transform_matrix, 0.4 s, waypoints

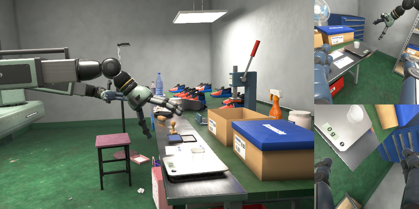R 704 -135 200, 65 -8 -76, 66 -42 62, 126, tips 0 -75 145, 12 74 147, -12 74 147. L 519 289 236, 57 -82 -7, -82 -57 8, 126, tips 0 75 145, 12 -74 147, -12 -74 147. Camera 651 -892 382, 5 99 -16, 100 -5 -4
right matrix: 0.371 0.664 0.649 0.704 0.902 -0.423 -0.083 -0.135 0.220 0.616 -0.756 0.200; gripper: 0.126; thumb: 0.000 -0.075 0.145; index: 0.012 0.074 0.147; middle: -0.012 0.074 0.147
left matrix: 0.106 -0.817 0.567 0.519 -0.011 -0.571 -0.821 0.289 0.994 0.081 -0.069 0.236; gripper: 0.126; thumb: 0.000 0.075 0.145; index: 0.012 -0.074 0.147; middle: -0.012 -0.074 0.147

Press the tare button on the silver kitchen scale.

done
